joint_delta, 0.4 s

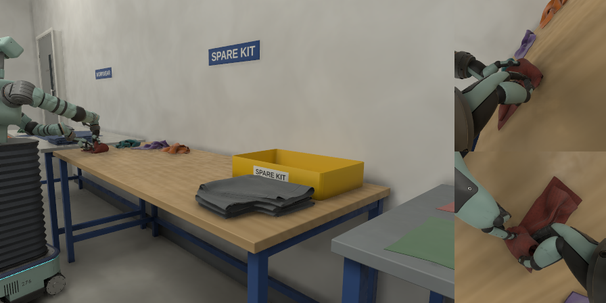R joints 72 16 -61 54 99 -130 13, 526 -139 46, -14 -85 -50, 8 49 -87, 23, tips 13 23 104, 18 59 106, 3 58 105. L joints 52 5 -69 89 27 -100 107, 441 -116 12, 19 -3 -98, -97 16 -19, 0, tips 28 -65 79, 25 -92 102, 5 -33 53. Torso joints 254. Base. Camera -671 -2087 349, 79 59 -16, 60 -80 0

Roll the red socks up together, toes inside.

R482559569603517563473537t500480500i500517500m500517500 L501498501496505500498500t500500500i499500500m500500500 B500500500
